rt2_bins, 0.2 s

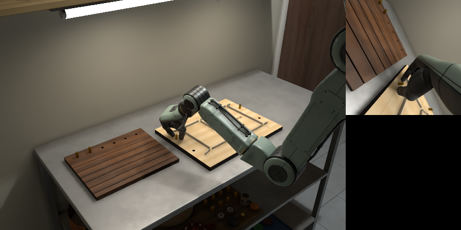R 639 110 39, 12 -33 -94, 94 34 0, 8, tips 19 38 148, 21 76 150, 8 53 81, -13 49 74. Camera -299 771 798, 71 -49 -50, -57 -82 -1

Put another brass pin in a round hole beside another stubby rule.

0 128 128 135 128 128 128 225 128 124 128 127 131 128 128 129 128 128 128 130
